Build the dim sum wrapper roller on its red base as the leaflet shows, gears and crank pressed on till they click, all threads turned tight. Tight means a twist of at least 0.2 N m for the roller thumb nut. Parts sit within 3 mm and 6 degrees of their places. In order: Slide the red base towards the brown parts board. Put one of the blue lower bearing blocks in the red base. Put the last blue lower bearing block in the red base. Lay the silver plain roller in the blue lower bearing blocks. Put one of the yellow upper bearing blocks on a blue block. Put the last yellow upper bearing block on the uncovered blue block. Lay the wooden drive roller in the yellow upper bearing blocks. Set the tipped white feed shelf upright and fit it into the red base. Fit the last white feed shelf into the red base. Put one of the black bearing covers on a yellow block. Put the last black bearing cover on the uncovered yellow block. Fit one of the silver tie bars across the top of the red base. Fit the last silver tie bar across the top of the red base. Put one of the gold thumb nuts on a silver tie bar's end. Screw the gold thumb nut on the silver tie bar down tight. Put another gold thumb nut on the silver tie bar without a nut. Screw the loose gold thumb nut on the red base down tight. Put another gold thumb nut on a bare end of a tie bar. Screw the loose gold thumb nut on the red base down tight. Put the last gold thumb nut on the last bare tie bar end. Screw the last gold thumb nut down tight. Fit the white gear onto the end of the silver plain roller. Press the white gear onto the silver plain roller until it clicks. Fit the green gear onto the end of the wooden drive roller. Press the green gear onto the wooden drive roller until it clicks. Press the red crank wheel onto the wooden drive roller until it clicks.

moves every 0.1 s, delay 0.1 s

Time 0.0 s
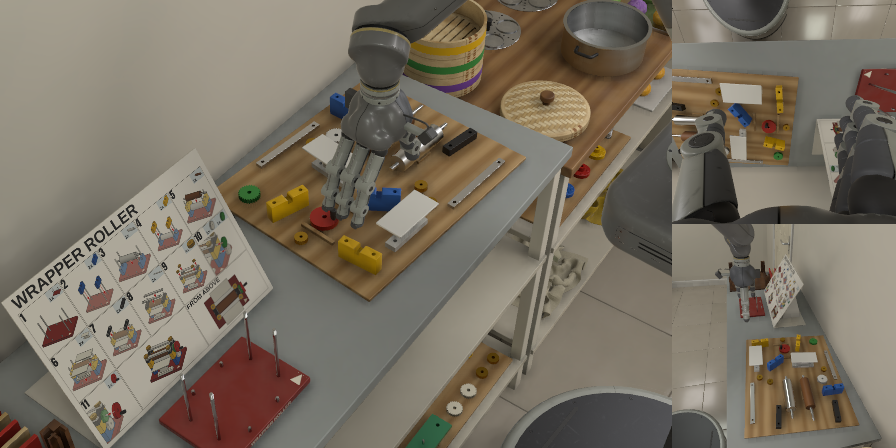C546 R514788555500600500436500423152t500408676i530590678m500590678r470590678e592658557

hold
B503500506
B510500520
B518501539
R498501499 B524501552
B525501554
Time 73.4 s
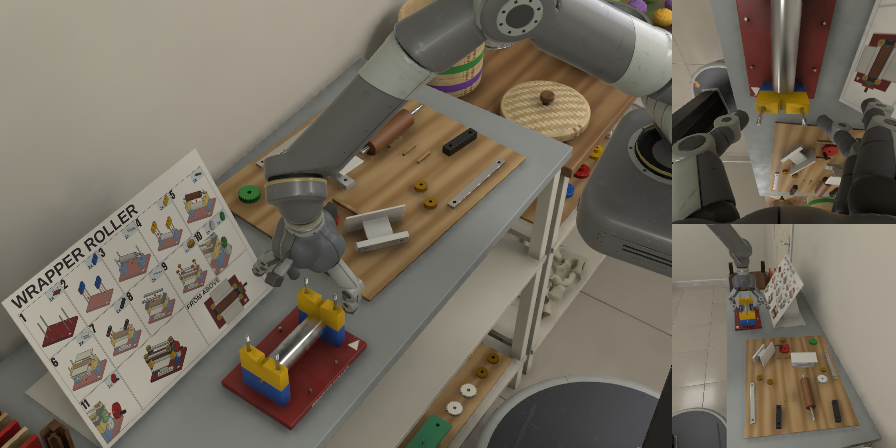C546 R490816523509599514420499560095t500439676i530610669m500557678r470613667e553679524

R501489500i500509492r500509492
R500496500t500502500i500507494
Rr500503497
Rr500503497
Rr500505496
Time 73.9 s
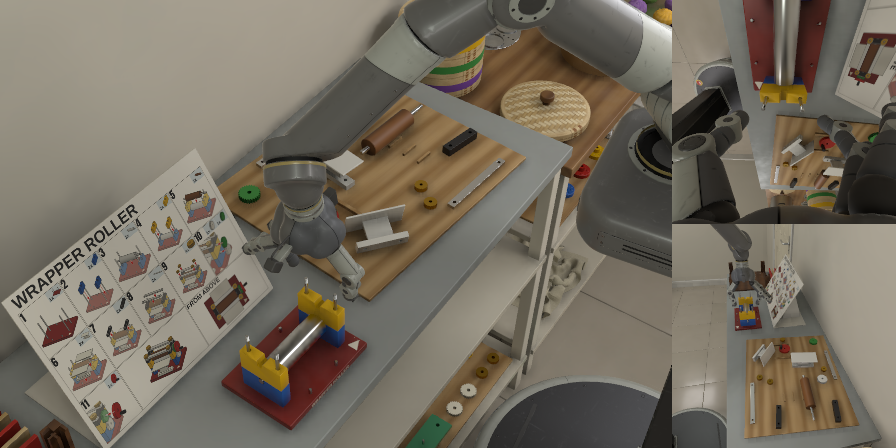C546 R490811523510599514420500560095t500440676i530624657m500558678r470620661e556676525

Rt500495502i500495504m500505501r500500499
Rt500484503i500485512m500515502r500491507
Rt500474501i500474517m500521501r500477514
Rt500472498i500471517m500527499r500480512
Ri500478511m500520498r500485508
Rr500489504
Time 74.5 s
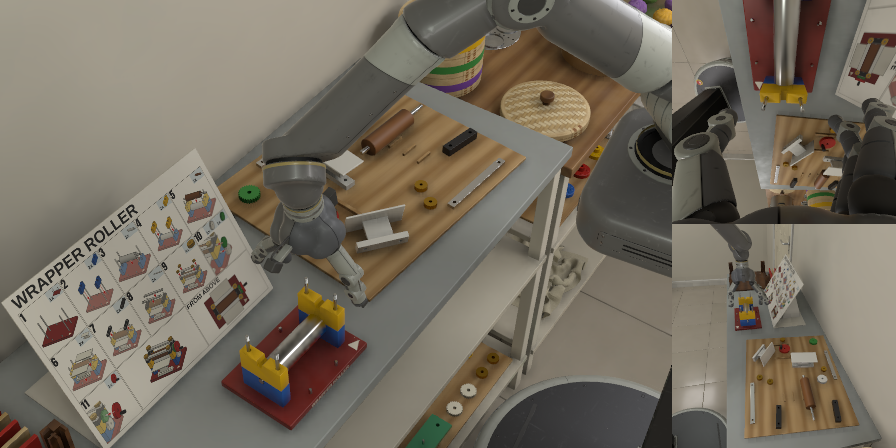C546 R490811523510599514420500560137t500418678i530602673m500578680r470601674e556676525

hold
hold
R501493506t500504500i500495501m500496500r500495501
R504488514t500513500i500487500m500488500r500488500
R507492529499501501500r500488500
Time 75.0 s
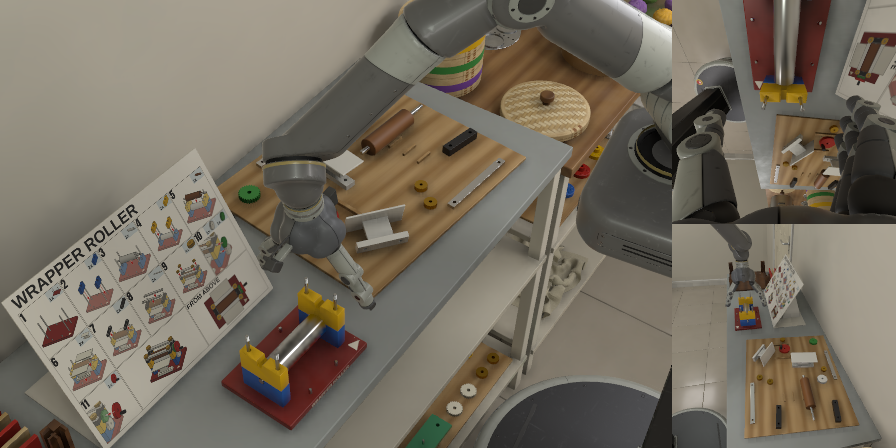C546 R491809525510599514420500560152t500410676i530588678m500588678r470588678e557674526

R510501541t500511500i500489500m500489500r500489500
R513507549498501501500t500508500i500489500m500489500r500489500
R513508552t500506500i500488500m500489500r500489500
R514508553498501501500t500505500i500489500m500489500r500489500
R514509553t500506500i500489500m500489500r500489500
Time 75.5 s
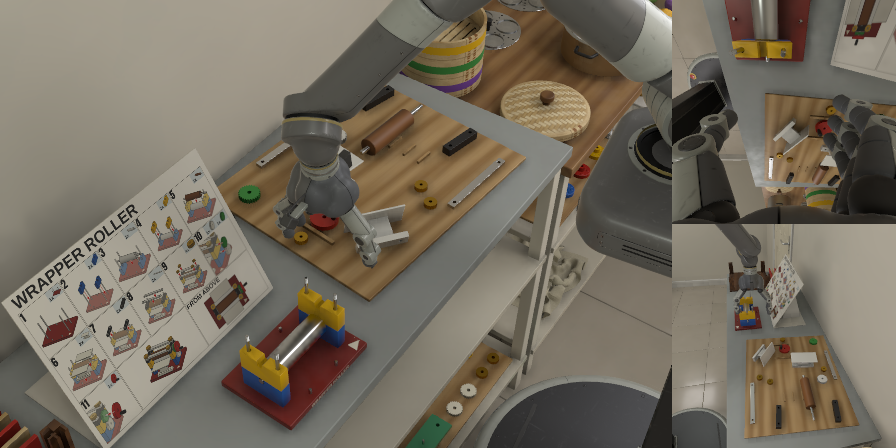C546 R496810546508599511421500561123t500424676i530570678m500571679r470571678e559671537

R513509553499501501500t500507500i500488500m500489500r500489500
R513509553499501502500t500508500i500488500m500489500r500489500
R514508553498501502500t500509500i500488500m500489500r500489500
R514508553t500510500i500488500m500489500r500488500
R514509553499501501500t500510499i500488500m500489500r500488500
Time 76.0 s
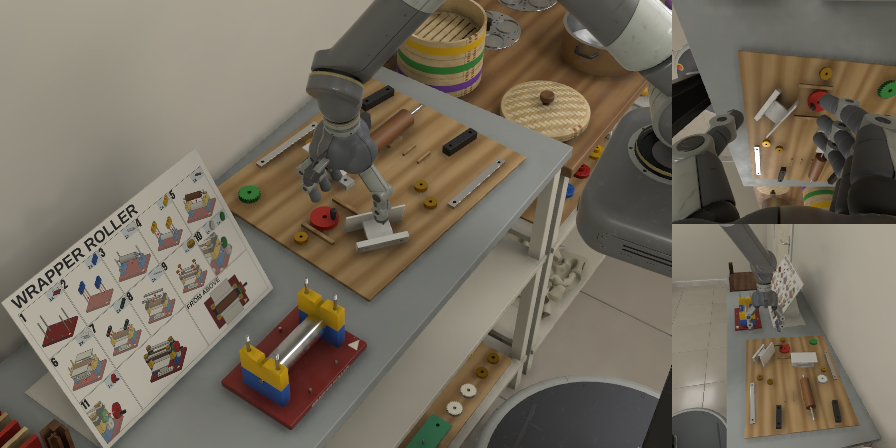C546 R503815575506600508422500563099t500433677i530554678m500555678r470555678e560670553

R513509553499501502500t500510499i500488500m500488500r500488500
R513509553498501502500t500510500i500495500m500488500r500489500
R514509554t500510500i500495500m500495500r500495500
R514509553499500501500t500512500i500496500m500495500r500496500
R513509552499501501500t500512500
